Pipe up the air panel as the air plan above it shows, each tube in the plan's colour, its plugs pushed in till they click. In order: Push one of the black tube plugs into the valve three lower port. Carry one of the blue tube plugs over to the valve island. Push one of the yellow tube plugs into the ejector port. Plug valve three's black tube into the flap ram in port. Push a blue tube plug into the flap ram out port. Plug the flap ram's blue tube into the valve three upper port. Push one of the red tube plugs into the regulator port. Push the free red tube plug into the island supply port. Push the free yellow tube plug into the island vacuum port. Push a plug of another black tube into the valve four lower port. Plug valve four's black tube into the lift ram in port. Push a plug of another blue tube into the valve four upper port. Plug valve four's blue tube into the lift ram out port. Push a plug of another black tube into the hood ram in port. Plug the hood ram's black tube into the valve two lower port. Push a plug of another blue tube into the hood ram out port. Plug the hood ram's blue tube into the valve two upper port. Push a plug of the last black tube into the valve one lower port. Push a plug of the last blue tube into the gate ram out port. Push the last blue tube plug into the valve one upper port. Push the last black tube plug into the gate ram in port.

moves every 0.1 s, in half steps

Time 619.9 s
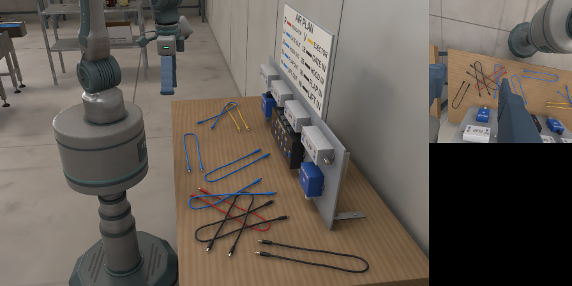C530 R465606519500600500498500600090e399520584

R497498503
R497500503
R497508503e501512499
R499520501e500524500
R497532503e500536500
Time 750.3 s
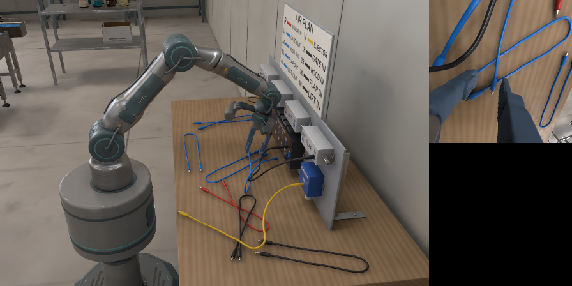C530 R528704593472596502404472509044e466595571

R498500518
R498498507
R499498501
hold
hold
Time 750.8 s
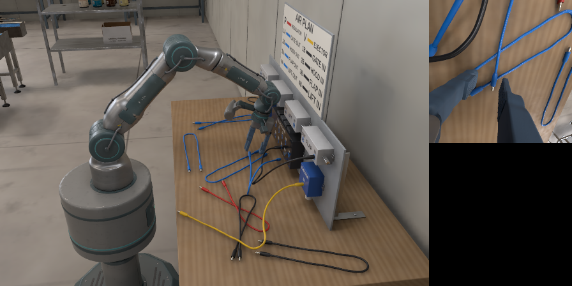C530 R528705595472596502404472509044e466596572

hold
R498502491503500500467
R498508483
R498512483
R498512489
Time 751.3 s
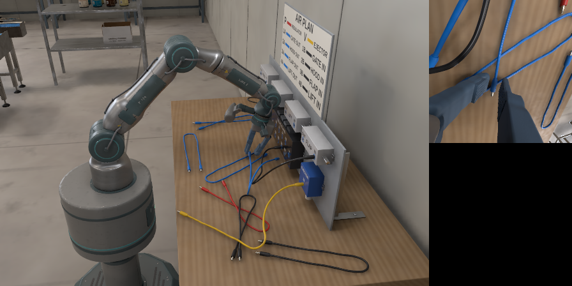C530 R528707592472596504404472509012e466596571

R497512494
R497512497
R497512500
R497512500
hold
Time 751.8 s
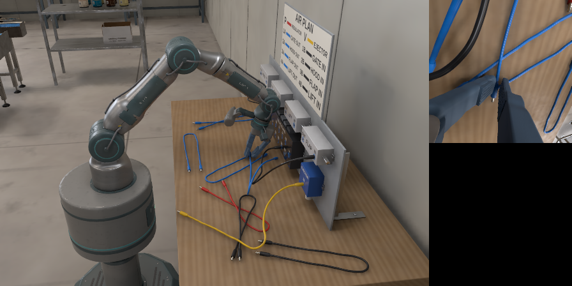C530 R528711592472596503404472509011e468597571

hold
hold
hold
hold
R499500499499500499500
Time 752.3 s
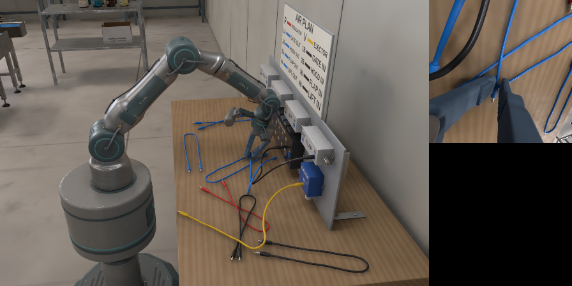C530 R528711592472596503404472509011e468597571

R500506497
R499508499
R499508499
R499508499
R499510499
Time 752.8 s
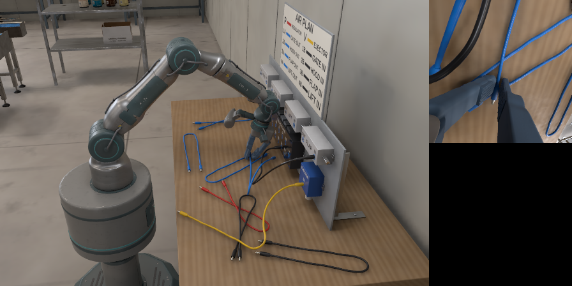C530 R528712591473596503404473509011e468598571

hold
R499510499499500499495
hold
R499508499
hold
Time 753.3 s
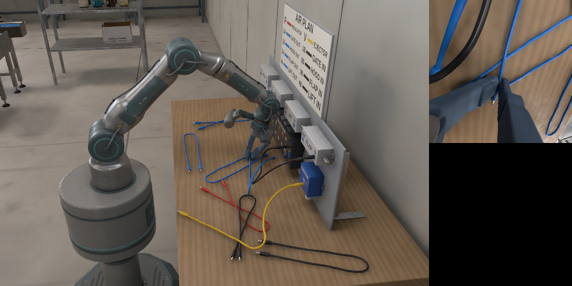C530 R528712591473596503404473508007e469598571

R499508499497500500497
hold
hold
R497498500
R497488500
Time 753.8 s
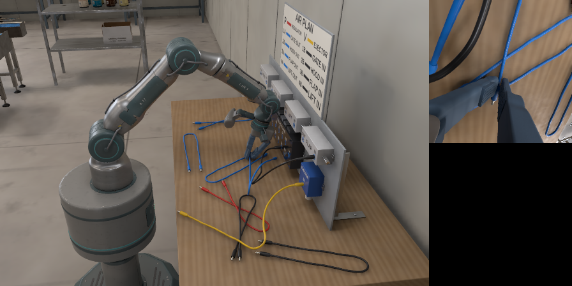C530 R528712591473596502404473509007e468598571

R497476500
R499464499
R499466499
R499476499
R497486500
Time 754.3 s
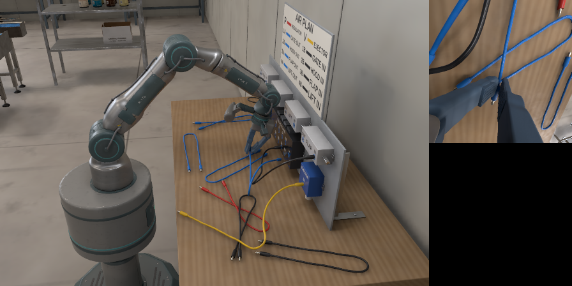C530 R528705592473596502404473509007e466595571

hold
hold
hold
R497512497
R499526499
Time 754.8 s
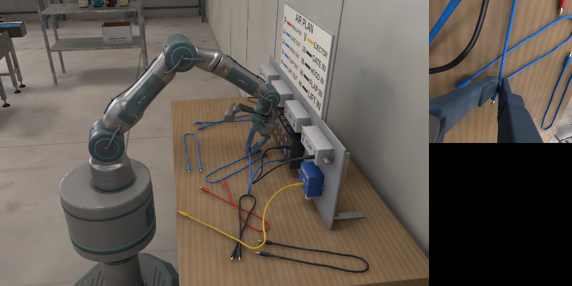C530 R528707592473596502404473509007e466595571

R499530499
R499524499500500500505
R499514499
R499504499
R497498494
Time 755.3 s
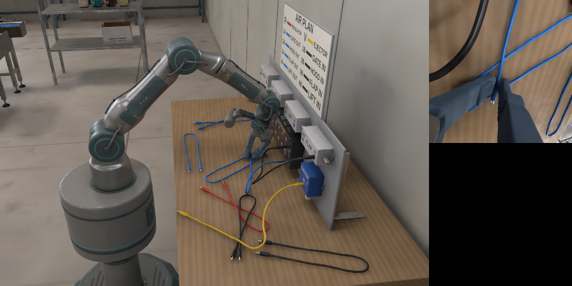C530 R528712591473596502404473509012e468598571

R496498493
R497498494
hold
hold
hold
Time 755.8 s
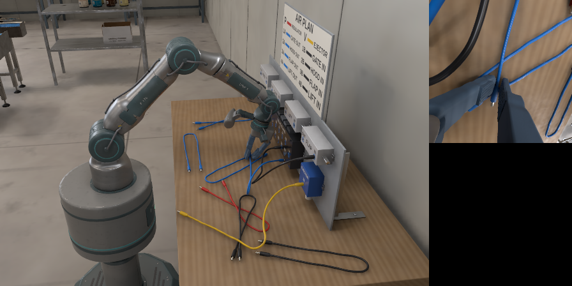C530 R528712591473596502404473509012e468598571

R499502499
R499506499
R499510499
hold
R499510499500500500500
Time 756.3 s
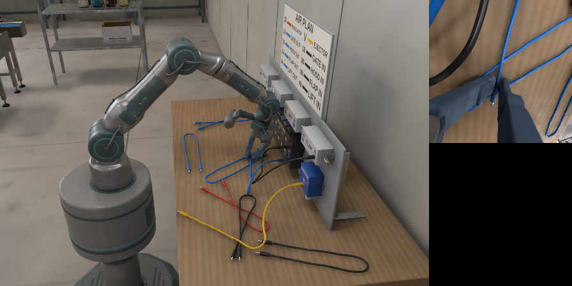C530 R528712591473596502404473508012e469598571

R499508499500500500494
hold
hold
hold
hold
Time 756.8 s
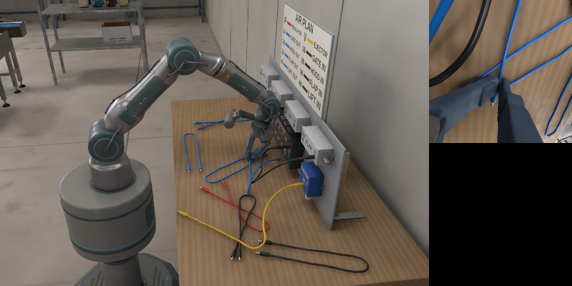C530 R528712591472596503404472508007e469598571

R499498499499500499497
R499488499
R497474500
R496462498
R497466497
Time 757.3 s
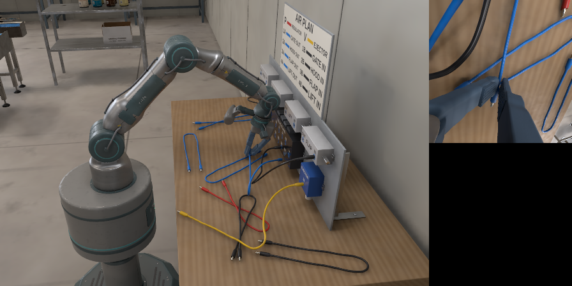C530 R528707591473596502404473508006e466596570

R499478499
R499488499
hold
hold
hold
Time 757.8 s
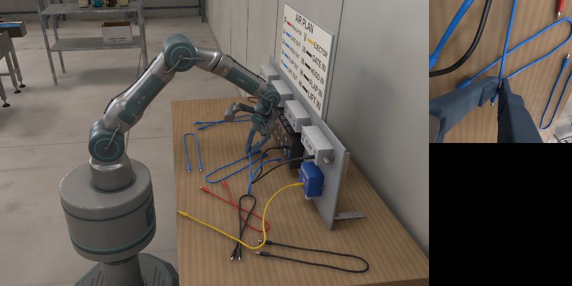C530 R528705590473596502404473508006e465595570

R497478497
R495456494
R490434482
R486422470500502500500
R481416458501506499500
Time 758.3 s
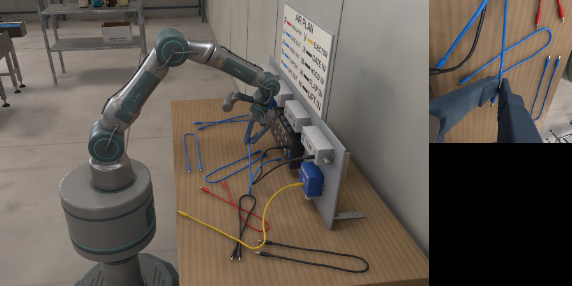C530 R526691586473596503404473509006e460590567

R478418452503510497500
R476420449503514494500
R474420448505518493500
R474420450505520490500
R476418452505522490500
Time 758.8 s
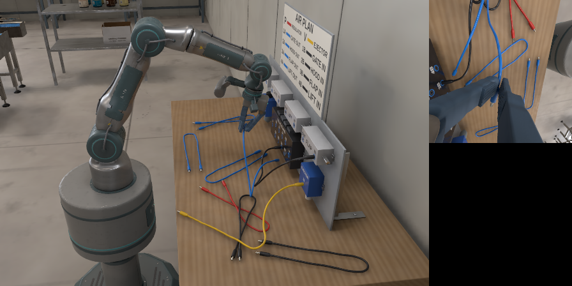C530 R520669573482598511405479523006e444579559

R474416459505522490500
R475412463505520490500
R475410469503520492500
R476410473503520492500
R477408478503520489500
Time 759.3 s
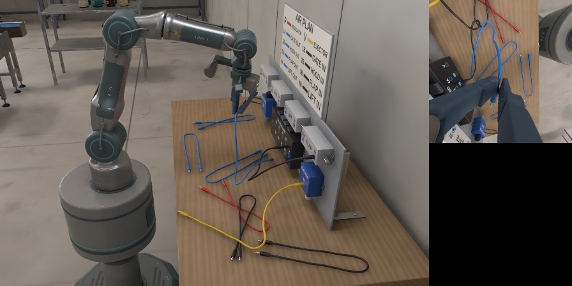C530 R514646564493598518410486541006e426572554

R477406480503520489500
R475406485502520490500
R477406486502520490500
R477406489502520490500
R475406487501520489500
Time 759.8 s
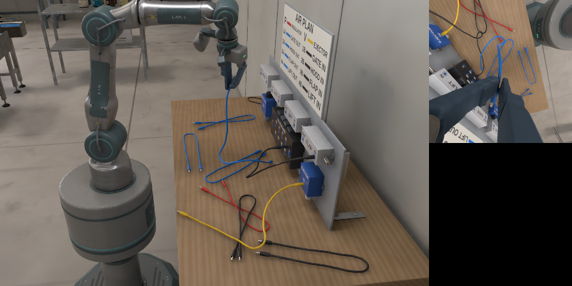C530 R508620560507598520418494557006e411569554

R477406486501520489500
R477406489502518490500
R477408489502514493500
R477410489500510494500
R479422489
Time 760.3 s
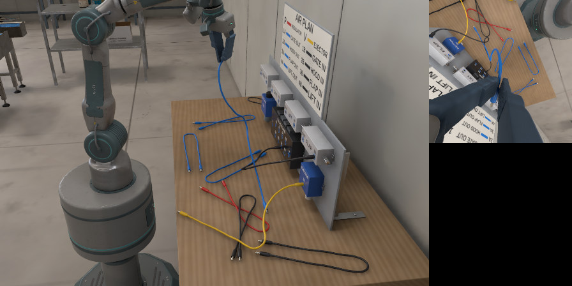C530 R502596556517597519427500568006e404568554

R482436492499502499500
R488454495
R489468497
R493484498500500500506
hold
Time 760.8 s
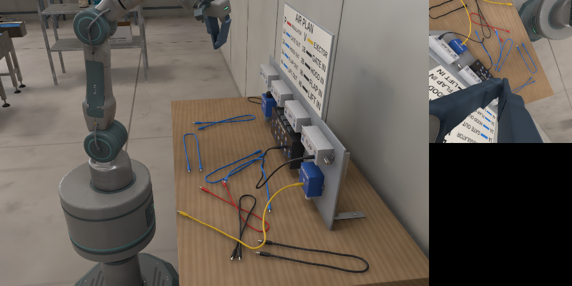C530 R500587555518597519427500568002e405568554

hold
hold
hold
hold
hold
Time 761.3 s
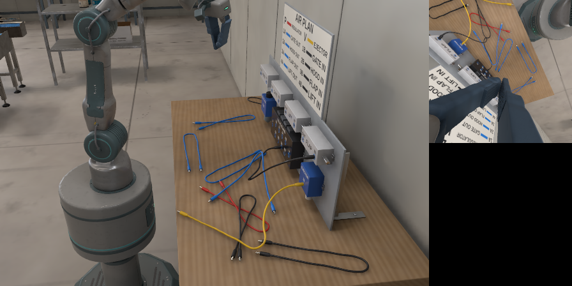C530 R500587555518597519427500568002e405568554

hold
hold
hold
hold
hold
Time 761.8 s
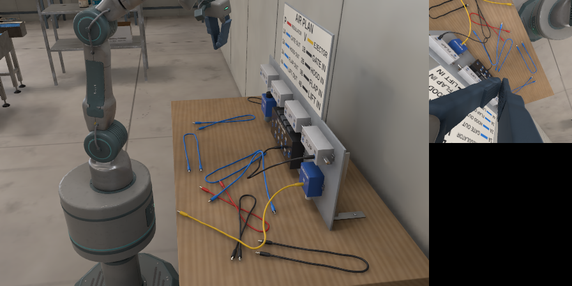C530 R500587555518597519427500568002e405568554

hold
hold
hold
hold
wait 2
R496516493500500500540
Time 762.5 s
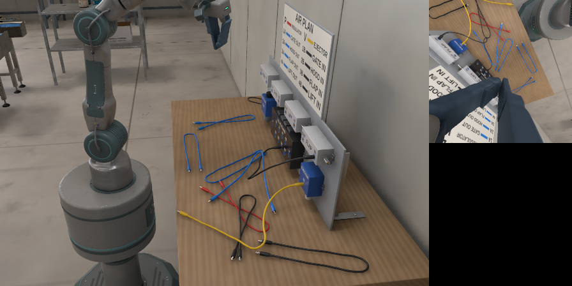C530 R500587555518597519427500568002e405568554

R495538486500502500540
R494568478500512500540
R494590473500528503540
R495598470501552507523
R495592470504574510500
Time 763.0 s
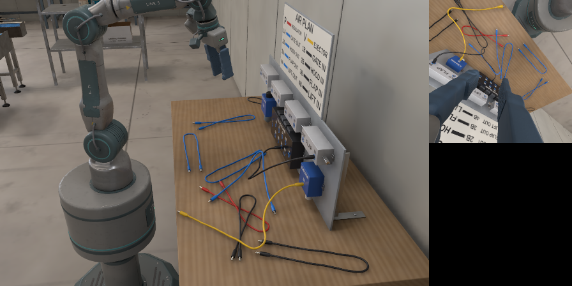C530 R499609548519597515450497586042e397568555

R494584473505582509500
R496578474507584507500
R496576477508584506500
R496576477508582506500
R496576477510582505500
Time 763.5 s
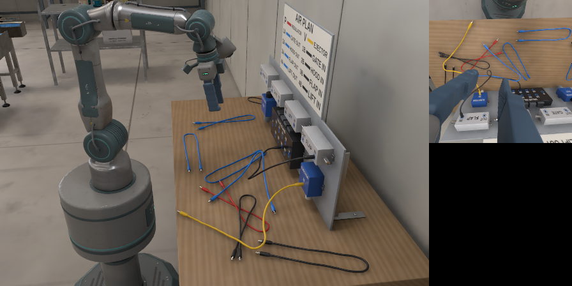C530 R499632541519598507526489596044e394568556

R494574476510582502500
R494574476510582499500
R496574477511584498500
R498576477510584496500
R497576476510582496500
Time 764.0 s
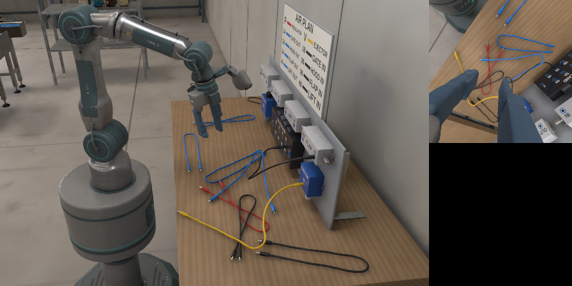C530 R498653535522598500586480548044e394568556

R496576477510582493500
R496574477509582492500
R496574477505582490500
R496576477505582490500
R497580479503580489500
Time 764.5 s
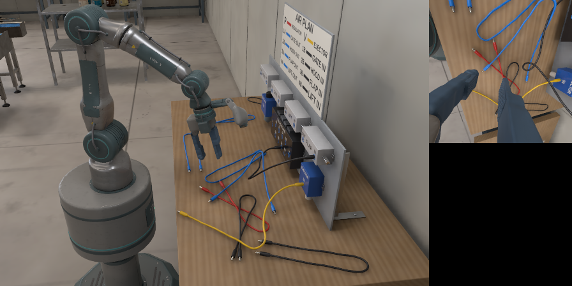C530 R498674528525596489592472473044e399568554

R496582477502578490500
R495588480500564492500
R495590483499548493500
R495582488499528496500
R496566493
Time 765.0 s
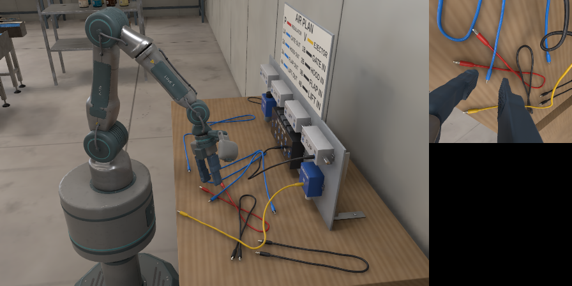C530 R497698523524595478570468436044e415569551

R497546497
R497528500
R499514501
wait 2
R497498500
hold
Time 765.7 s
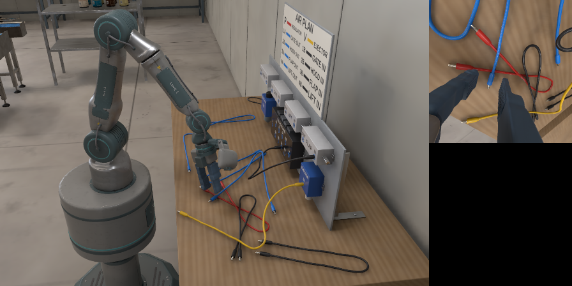C530 R497704523524595478570467436044e421571550

hold
R509492516
R520486531501502499500
R529486541
R533490546
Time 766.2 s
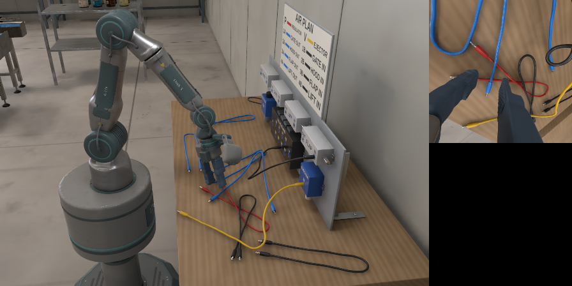C530 R502702530524595478569467435044e422571551

R528494540
R517494528
R506496513501502499500
hold
hold
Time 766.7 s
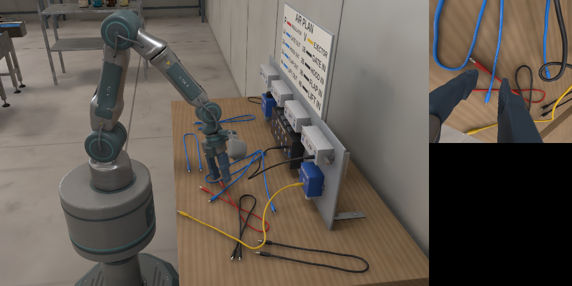C530 R506701535524595478568467434044e425571553

hold
R489500488501500501476
R479504476
R468510461504500504500
R461516454508500509500
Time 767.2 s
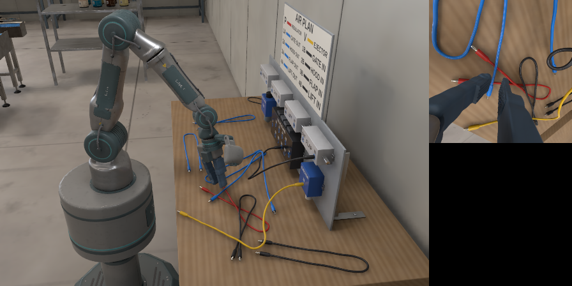C530 R501703529521596480569471434020e424571551

R463522453508500509500
R467524460505502509500
R473522470
R481516479500500503500
R488514489
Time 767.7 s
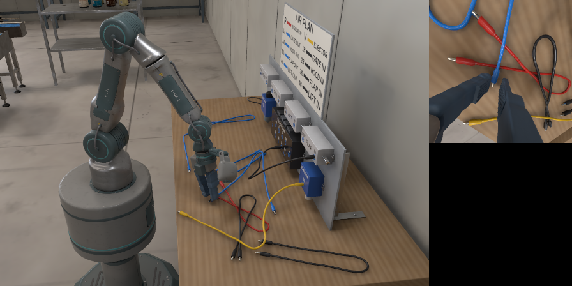C530 R494709520516597484570478432020e426572546

R496514498
R499514501
R499510501
R499504501
hold
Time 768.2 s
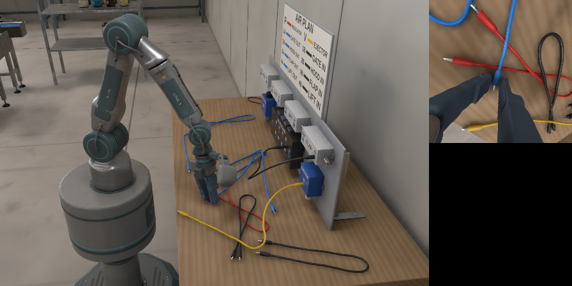C530 R494713520516597484570477432020e429573546

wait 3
R500500500
R500504500501500499500
R499506501
R497504500
R500504503
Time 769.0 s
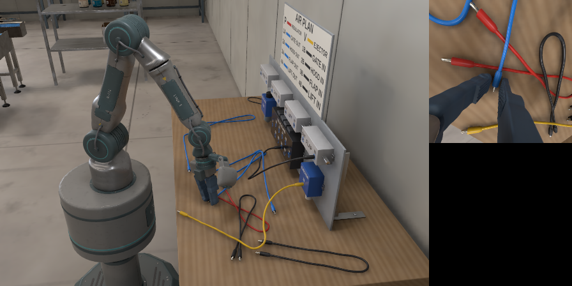C530 R494714520516597485570478432020e430573545

R504504507
R512504513
R520504522
R524504527
R524502527
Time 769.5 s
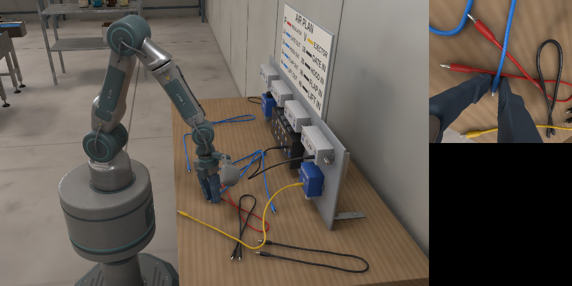C530 R497714523516597484570478432020e432574546

R523502525
R520502522
R513504518
hold
R503502506
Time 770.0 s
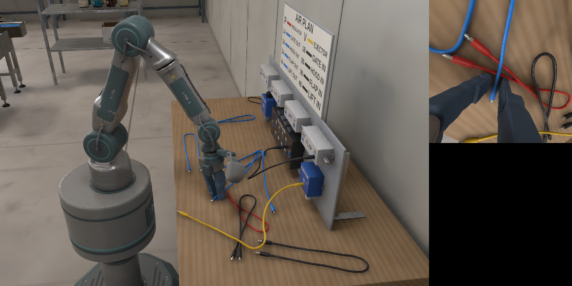C530 R501714526516597484570478432020e435575547

hold
hold
hold
hold
R497496500497496497500
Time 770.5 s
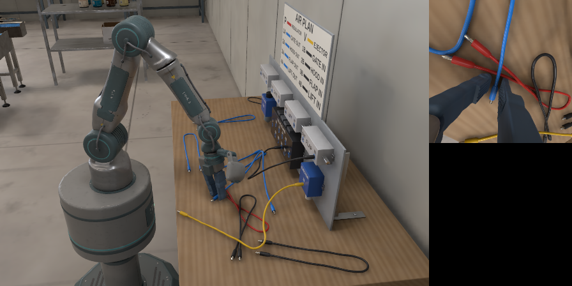C530 R501714527516597484570478432020e435575547

R496494498495494494490
R496494498495496491491
R497494500495500491500
R496498501493500493500
R497500503495500494500
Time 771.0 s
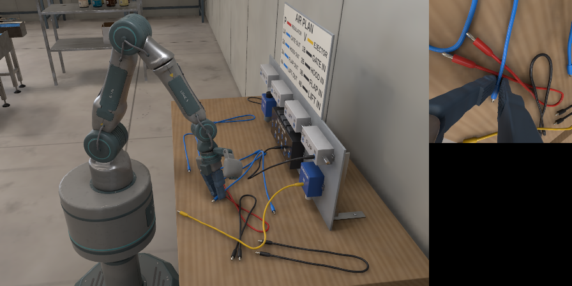C530 R501713526523595480570470436011e432574549

R497500503496500496500
hold
hold
hold
R500498500
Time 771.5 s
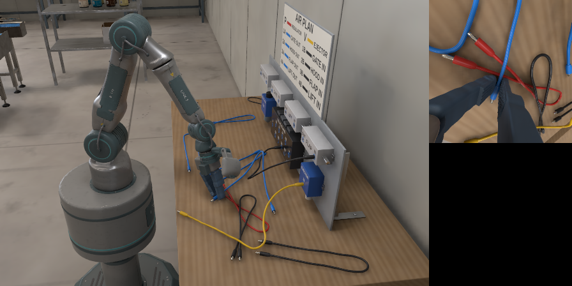C530 R500714527524594478570467436011e432574549

R501502501
R500508503
R500510503
R499512501501498501500
R499510501
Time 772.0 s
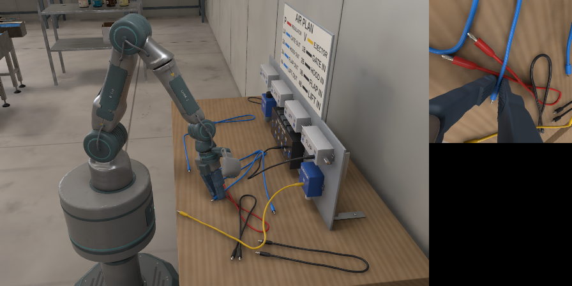C530 R501714527525594478570467436011e433574549

R499508501501500501495
hold
hold
hold
hold
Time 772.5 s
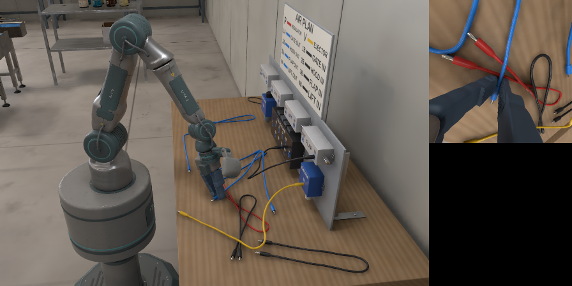C530 R501714527524594478570467436009e433574549

hold
R499504501
R499492501
R499480501
R499468501
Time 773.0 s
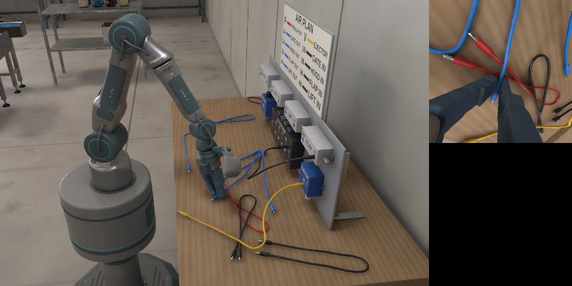C530 R501712527524595478570468436009e431573549

R497466500
R497472500
R499482501
R500490500
hold
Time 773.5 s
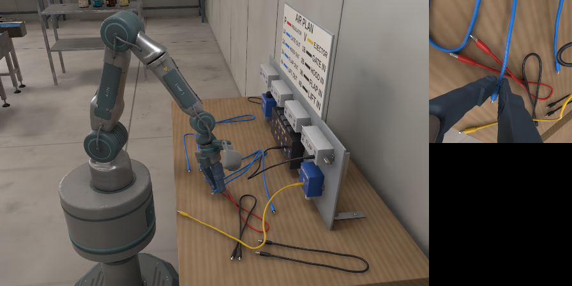C530 R501706527524595478570468436009e426572550

hold
hold
R498478504
R498456507
R502432517
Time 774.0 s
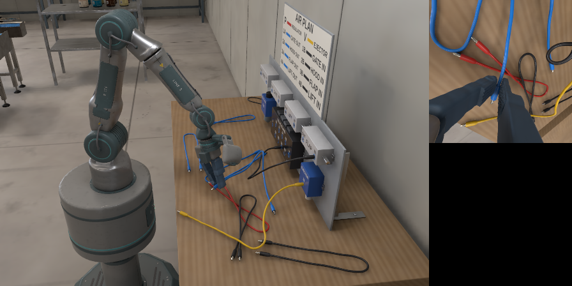C530 R501700528524595478570468436009e422571551

R507418529500496500500
R509412540501488501500
R510414547503480503500
R513414550503470503500
R514416555503458503500
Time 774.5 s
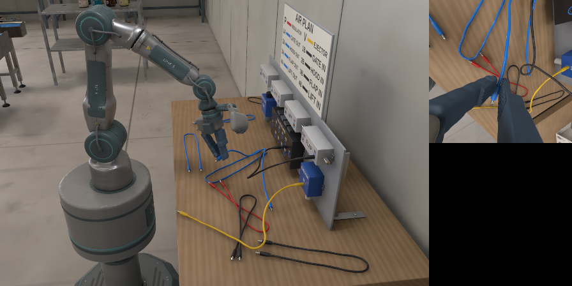C530 R504677539526595484581470450009e406568554

R512420559503450506500
R509424564504444507500
R509428570504440507500
R506432575503440506500
R503438578501440507500
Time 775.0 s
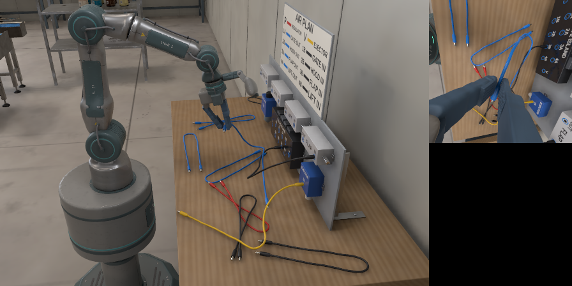C530 R506658558524597499597476499009e400568555

R500444584501440507500
R500448586501440507500
R497454589500440508500
R495460590500440508500
R494462592498440507500
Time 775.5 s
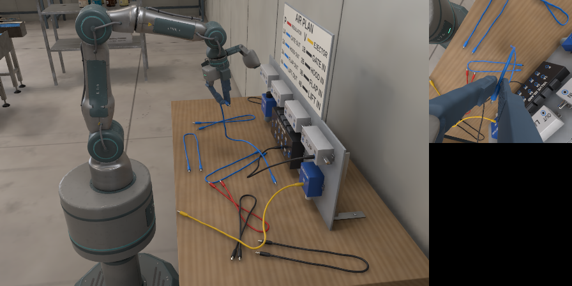C530 R506645582515599508584483552009e404568556

R491464592497440506500
R491466592497440506500
R492468593497440506500
R494468592497440506500
R494466592496440504500
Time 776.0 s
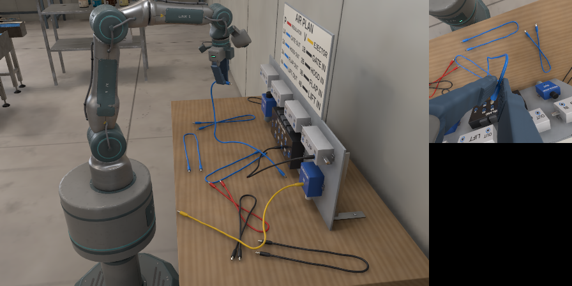C530 R504636607505599509542490590009e413569561

R492466590496440504500
R492466590494440503500
R492466590494442503500
R492466590496442501500
R491466589496442501500
